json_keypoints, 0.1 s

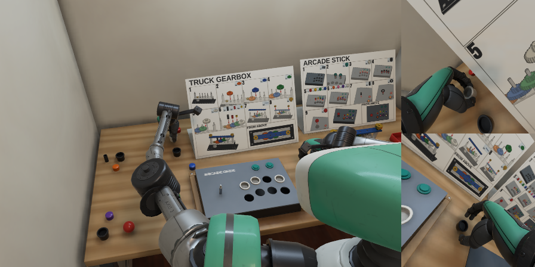R 593 -54 42, 0 0 -100, 95 30 0, 47, tips 15 16 124, 24 78 125, 6 78 125, -10 40 66, -22 39 60. L 711 446 36, -1 1 -100, -96 -29 1, 23, tips 15 -26 124, 24 -63 125, 7 -65 125, -10 -40 62, -21 -40 56. Base. Camera -183 212 789, 77 11 -63, 12 -99 -2
{"right": {"points": [593.4, -54.5, 162.2, 561.0, -64.2, 42.3, 625.1, -44.2, 42.2], "thumb": [15.3, 15.8, 124.2], "index": [23.7, 77.8, 125.2], "middle": [6.3, 78.1, 124.7], "ring": [-10.1, 40.2, 66.2], "little": [-21.7, 39.0, 59.6]}, "left": {"points": [711.6, 445.2, 156.3, 690.2, 440.1, 36.4, 730.9, 452.4, 36.2], "thumb": [15.1, -26.5, 123.6], "index": [23.6, -63.2, 125.1], "middle": [6.8, -64.8, 124.8], "ring": [-9.6, -40.0, 61.8], "little": [-20.7, -39.8, 55.5]}, "base": [0.0, 0.0, 0.000]}

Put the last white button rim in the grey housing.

{"right": {"points": [593.1, -54.5, 162.5, 560.7, -64.2, 42.6, 624.7, -44.2, 42.4], "thumb": [15.4, 16.0, 124.3], "index": [23.8, 77.9, 125.2], "middle": [6.2, 78.7, 124.6], "ring": [-10.2, 40.3, 66.2], "little": [-21.4, 39.1, 59.7]}, "left": {"points": [706.6, 440.9, 199.2, 692.1, 437.9, 79.3, 718.8, 445.9, 79.2], "thumb": [15.9, -37.4, 120.7], "index": [22.7, -57.6, 124.2], "middle": [6.5, -60.0, 123.0], "ring": [-9.6, -40.0, 58.8], "little": [-20.7, -39.8, 53.6]}}
